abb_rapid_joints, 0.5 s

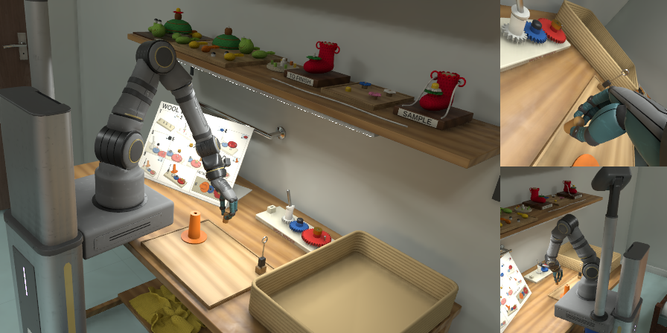R joints -21 27 -31 134 -46 30 131, 342 -144 77, 0 4 -100, -11 -99 -4, 10, tips 13 28 104, 20 52 105, 5 51 105. Torso joints 576. Base. Camera -587 -1003 811, 70 59 -41, 67 -73 10
MoveAbsJ [-21.1,27.0,-31.0,134.3,-46.1,29.7,131.2], vmax, fine, tool0;
g_MoveTo 10.5;
Set_thumb [12.6,28.1,104.3];
Set_index [20.4,51.8,105.5];
Set_middle [5.5,50.6,104.6];
Set_torso [576.4];
Set_base [0.0,0.0,0.0];

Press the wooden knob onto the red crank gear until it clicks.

MoveAbsJ [6.0,27.4,-22.5,121.0,-45.9,17.2,90.5], vmax, fine, tool0;
g_MoveTo 0.0;
Set_thumb [14.6,39.6,100.3];
Set_index [18.4,44.3,102.9];
Set_middle [5.0,46.1,103.1];
Set_base [0.2,0.0,0.0];
